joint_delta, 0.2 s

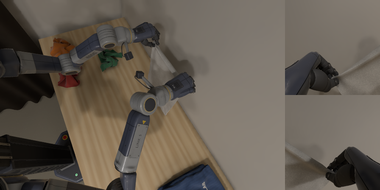R joints 28 72 -65 84 14 -56 51, 716 -117 450, 63 3 -78, 78 5 63, 1, tips 18 36 125, 22 53 126, 3 51 127, -12 47 122, -28 49 109. L joints 9 54 -27 85 0 -60 22, 713 122 450, 62 -3 -78, -78 3 -63, 2, tips 15 -35 125, 22 -52 126, 3 -51 127, -13 -46 122, -27 -49 110. Torso joints 722. Base. Camera 388 -263 950, 27 32 -91, 88 -46 10

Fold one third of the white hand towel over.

R523469492562486464506499t499513496i499490497m501494497r500501500l500500500 L511455495564493469496498t501485495i498510496m501505497r500500500l500500500 B500500500
